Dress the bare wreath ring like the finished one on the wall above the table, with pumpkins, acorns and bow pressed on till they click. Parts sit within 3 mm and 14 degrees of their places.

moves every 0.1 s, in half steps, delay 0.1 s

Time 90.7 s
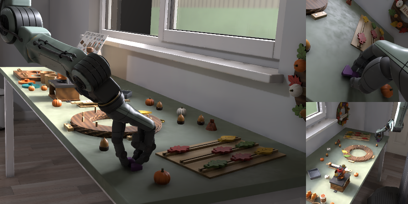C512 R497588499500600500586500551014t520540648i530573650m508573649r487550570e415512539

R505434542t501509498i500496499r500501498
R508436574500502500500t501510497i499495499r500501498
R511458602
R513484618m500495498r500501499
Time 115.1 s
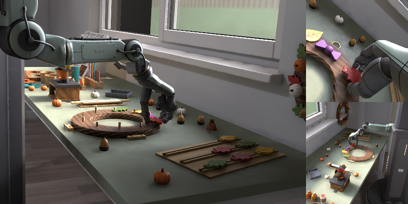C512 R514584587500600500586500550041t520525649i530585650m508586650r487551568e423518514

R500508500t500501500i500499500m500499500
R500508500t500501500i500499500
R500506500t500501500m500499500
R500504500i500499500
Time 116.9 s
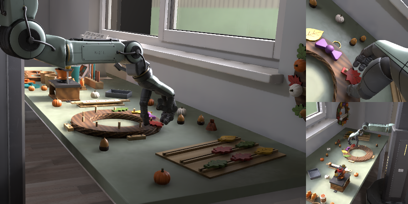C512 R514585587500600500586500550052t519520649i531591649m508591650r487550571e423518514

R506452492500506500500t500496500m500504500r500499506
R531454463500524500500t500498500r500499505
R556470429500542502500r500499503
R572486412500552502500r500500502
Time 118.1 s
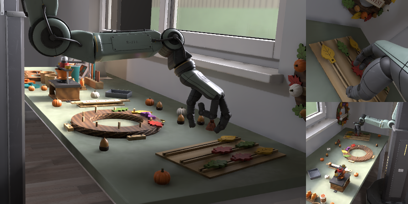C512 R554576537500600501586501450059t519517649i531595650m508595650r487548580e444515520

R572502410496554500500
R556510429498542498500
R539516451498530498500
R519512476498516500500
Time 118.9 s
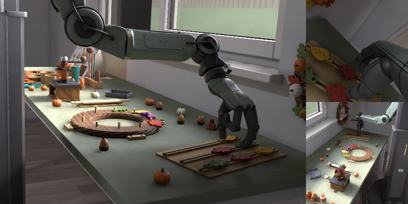C512 R567578520500600500564500423059t519517649i531595650m508595650r487548580e462509521

R516508492i500499500m500499500
R528516485t500507500i500497500m500497500r500500499
R526524487t500503500r499500500
R518526492500502498500t500504500i500497500m500497500
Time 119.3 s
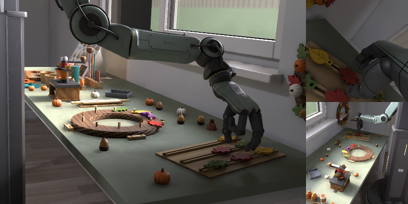C512 R572582518499600500564500423052t519522649i531592650m508593650r487548579e467506521

R508524496t500499500i500499500m500499500r500500501
R502522498
R500522500
R500520500
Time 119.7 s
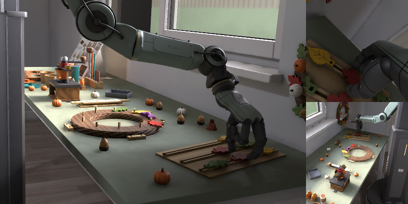C512 R573587517500600500563500422052t519521649i531591650m508591650r487548580e470505521

R500512500
hold
hold
Rt500502500i500498500m500498500
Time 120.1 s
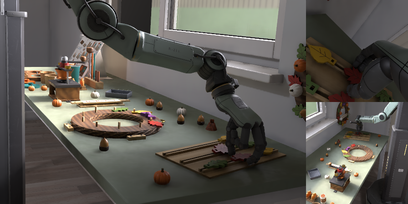C512 R573589518500600500563500423052t519521649i531591650m508591650r487548580e470505522

Rt500505500i500494500m500495500
Rt500508500i500491500m500492500
Rt500510500i500489500m500490500
Rt500501500i500498500m500497500
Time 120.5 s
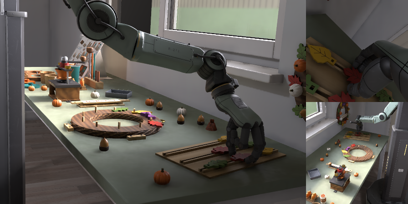C512 R573589518500600500563500423043t519524649i531586651m508585650r487548580e470505522

Rt501507499i499497499m500499499r500500499
Rt501514497i499495498m500498498r500500496
Rt502518496i499492498m500495498
Rt502516497r500500496
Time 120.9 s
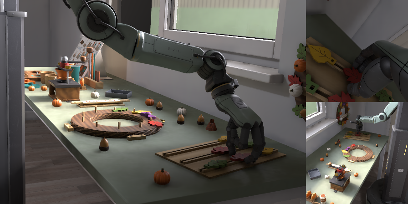C512 R573589518500600500563500423042t519526649i531587650m508586650r487549577e470505522

Rt501516497i499489498m500492498r500500497
Rr500500497
Rr500500497
Rr500501497
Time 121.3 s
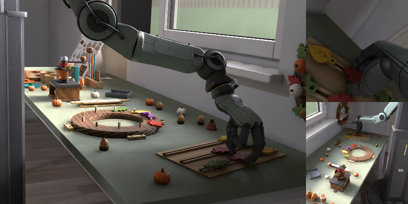C512 R573589518500600500563500423041t519525649i531586650m508585650r487549573e470505522

R500496500
R500472502500498500500r500501497
R496450502500496500500
R478450511500486500500
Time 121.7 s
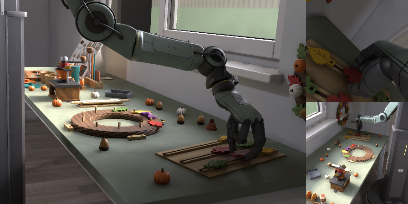C512 R573583518501600500564500423041t519525649i531586650m508585650r487550569e467506521

R458462519500474500500t502517497r500501498
R449468523500466500500
R437480528500458502500
R419494536500446502500
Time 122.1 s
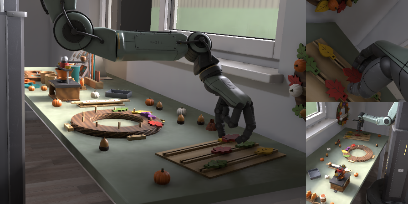C512 R562576523500600500581500442041t520525649i531586650m508585650r487551568e450514518

R407500542500438500500
R401500543500434500500
R399502545500434500500
R401502545502434502500
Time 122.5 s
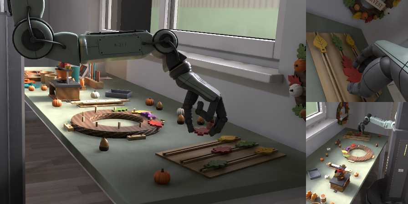C512 R540575532501600499599499487041t520525649i531586650m508585650r487551567e426518512

R403502544502434502500
R405502542502436502500
R403502544502436502500
R401502545502434502500
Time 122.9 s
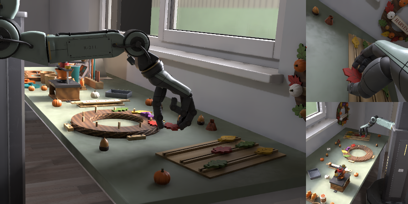C512 R519575542500600499593500536041t520525649i531586650m508585650r487551567e408518508

R401502545502432502500
R399502547502432502500
R399502547502432502500
R399502547502432502500
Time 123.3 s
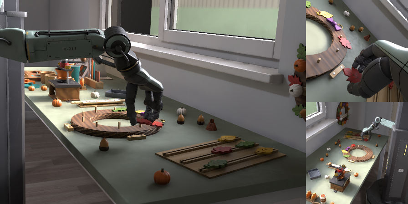C512 R497575552501600499563500578041t520525649i531586650m508585650r487551567e398516506

R399502547502432502500
R399502547502432504500
R399504547500432504500
R399502547500432502500
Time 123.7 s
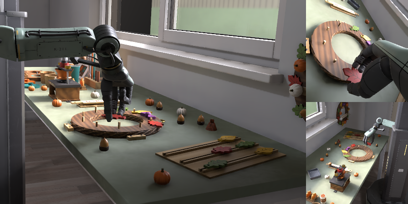C512 R474576562501600499516501599041t520525649i531586650m508585650r487551567e394515501

R409504540502438504500
R431512532502454504500
R455516521502470502500
R478510509502486502500
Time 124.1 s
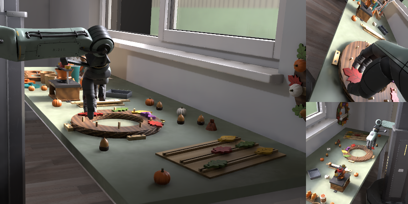C512 R459578570501600499480501598041t520525649i531586650m508585650r487551567e396515497

hold
R500500500500500502500
R500500500500500502500
hold
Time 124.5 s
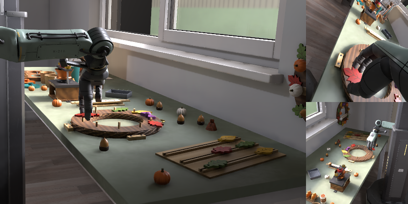C512 R458578570500600500478500598041t520525649i531586650m508585650r487551567e396515497

R500504502
R500512502
R502516502500502500500
R502514502
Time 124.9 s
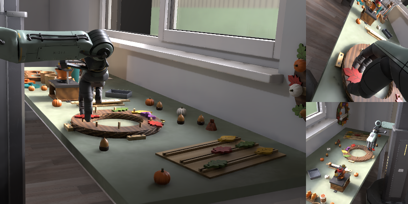C512 R458580570500600500479500598041t520525649i531586650m508585650r487551567e397515497

R500512500
R500510500
R500510500
R500508500
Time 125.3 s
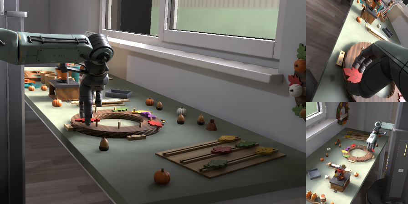C512 R458583570500600500479500598041t520525649i531586650m508585650r487551567e397515497

R500506500
R500504500
hold
hold
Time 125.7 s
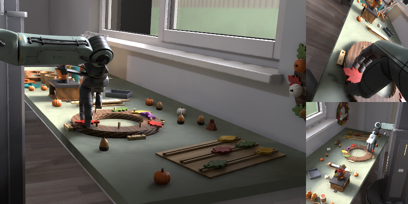C512 R458584570500600500479500598041t520525649i531586650m508585650r487551567e397515497

R500504500t502514497i499491498m500494498r500501500
R500508500t501506499i499496499m500498499
R500508500t500501500i500499500m500499500r500499500
R500504500t500501500r500499500
R500502500t500504500i499498500m500499500r500497512
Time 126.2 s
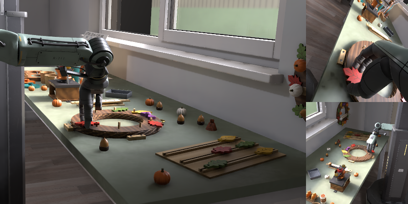C512 R458585570500600500479500598044t520524649i531587650m508585650r487551568e397515497

Rt500510498i499495499m500497499r500498511
Rt501515497i499493498m500495498r500500505
Rt501515497i499492498m500494498r500500497
Rt501511498i499494499m500496499r500500498
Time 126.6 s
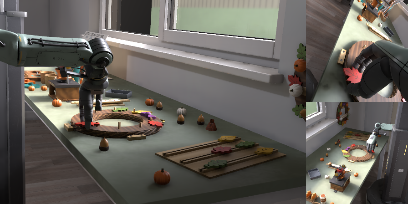C512 R458585570500600500479500598042t520525649i531587650m508585650r487549576e397515497

Rt500503500i500498500m500499500r500499501
Rt500499500i500501500m500501500r500500503
Rt500499500
Rt500499500i500501500m500501500
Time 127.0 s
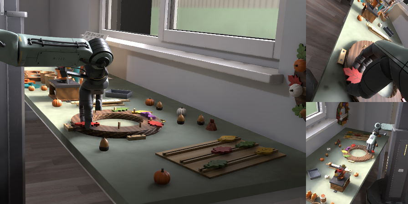C512 R458585570500600500479500598045t519523649i531588650m508586650r487548577e397515497

Rt500499500i500501500m500501500
Rt500497500i500503500m500503500
Ri500504500
hold
Rt501500500i500501500
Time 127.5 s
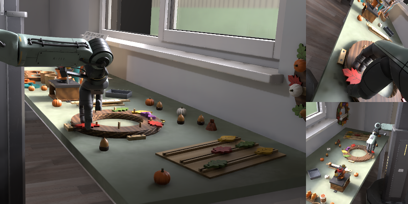C512 R458585570500600500479500598051t519521649i531591650m508589650r487549577e397515497

Rt500501500
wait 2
R500474500t500498500i500502500m500503500r500500501
R510450502500506500500
R548454509500528500500i500501500r500500502
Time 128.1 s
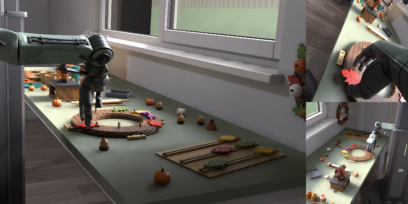C512 R459580570500600500481500598053t519520649i531593650m508592650r487549578e397515497

R586470514500548500500
R608486509500560500500
R618498501500566500500
R618500489500566500500
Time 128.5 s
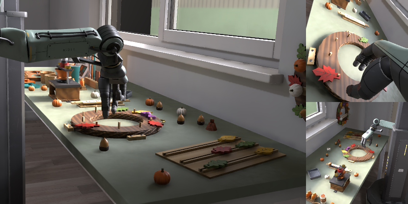C512 R481576572499600500524500597054t519519649i531593650m508592650r487549579e403517502

R618500479500566498500
R615500469498568498500
R611500459498568498500
R607500449498566498500
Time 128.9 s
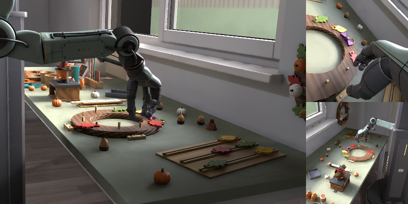C512 R507576566498600500569501573054t519519649i531593650m508592650r487549580e411518507

R601502441498566498500
R594500432498566496500
R586500424498568496500
R578502418498568498500
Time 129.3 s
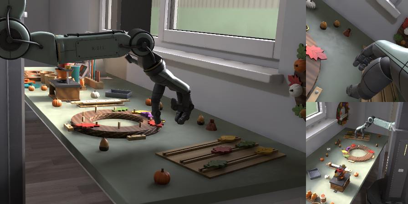C512 R528576551499600501596501530054t519519649i531593650m508592650r487549580e419518511

R572500414498566498500
R562502410496566498500
R552502409496566498500
R542500405498566498500
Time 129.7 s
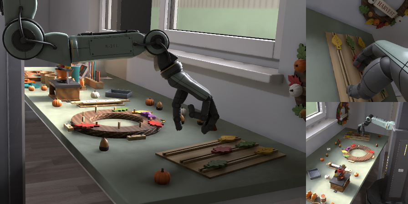C512 R542576531500600501598501479054t519519649i531593650m508592650r487549580e428518513

R532500403498568500500
R522502405496568500500
R516502412496564500500
R508510432498550500500
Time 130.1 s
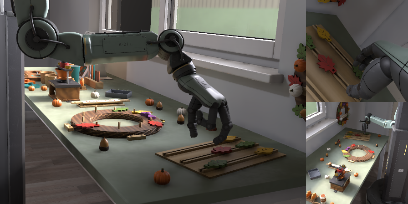C512 R548576511500600501575501434054t520519649i531593650m508592650r487549580e437517514

R501518454498534500500
R497514478496518500500
R498506494
hold
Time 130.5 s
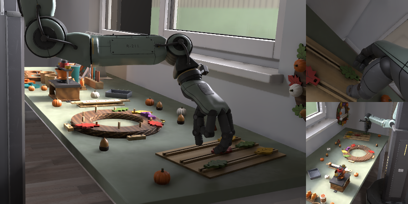C512 R548579505500600500564500423054t519519649i531593650m508592650r487549580e440516514

hold
R516508492t500503500i499498500m500498500
R530516485i499499500m500499500
R528522485502500502500t500508499i499496499m500497499r500500499
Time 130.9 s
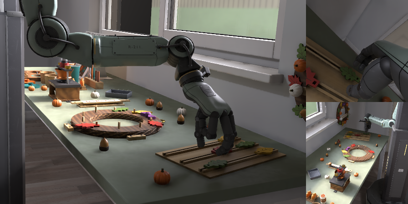C512 R551580503500600500564500423051t520521649i531592650m508591650r487549580e443516514

R518528492t500502500i500497500m500498500r500500501
R508526496t500505500i500497500m500497500r500500499
R500522498t500498500i501500500m500500501r500500501
R498520500
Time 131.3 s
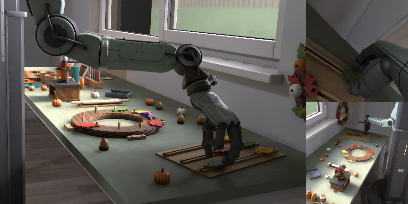C512 R554586502499600500564501423044t520526649i531589650m508589650r487549579e447515514

R500520500
R500514500
hold
hold
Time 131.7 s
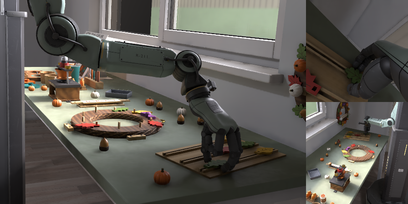C512 R554589502499600500564501423047t519523648i531589650m508590650r487549580e447515514

hold
Rt500503500i500497500m500496499
Rt500507500i500494500m500492499
Rt500510500i500491500m500489500
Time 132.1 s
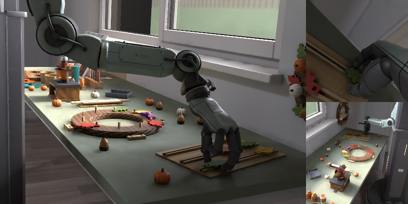C512 R553589502500600500564501423041t520526648i531586650m508586650r487549580e447515514

Rt500511500i500490500m500489500
Rt500501499i499501500m500500499
Rt501508498i499500499m499498498r500500497
Rt501514496i499497498m499496497r500500496
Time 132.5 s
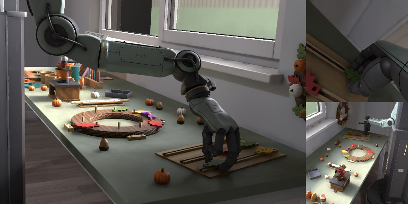C512 R553589502500600500564501423037t520528649i531584650m508584650r487549579e447515514

Rt501515497i499494499m500493498
Ri499493499m500492498r500500496
hold
Rr500500497
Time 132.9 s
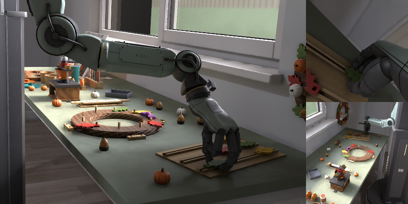C512 R553589502500600500564501423035t520529648i531583650m508583650r487549574e447515514

Rt500512498i499495499m500493498r500501497
Rt500509498i500496499m500494498r500501497
R500484500r500501497
R500456500r500501497
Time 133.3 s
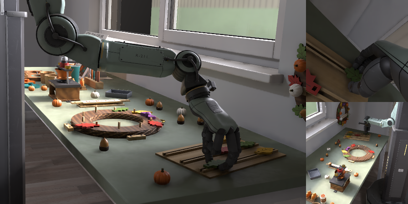C512 R553588502500600500564501423036t520529648i531583650m508583650r487550571e447515514

R490442508500486500500t500510498m500495498r500501497
R471444525500462500500t500511498r500501498
R455458535500446500500t500513497i499495499m500493498r500501499
R449480539500438500500t501515497i499494499
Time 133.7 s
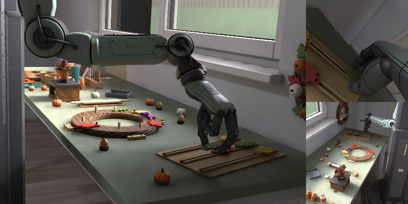C512 R548576506500600500581500441036t519529648i531583650m508583650r487551568e435517512

R449496539500436500500
R451502539500438500500t501514497
R451502539500438500500m500492497
R451502537502440500500
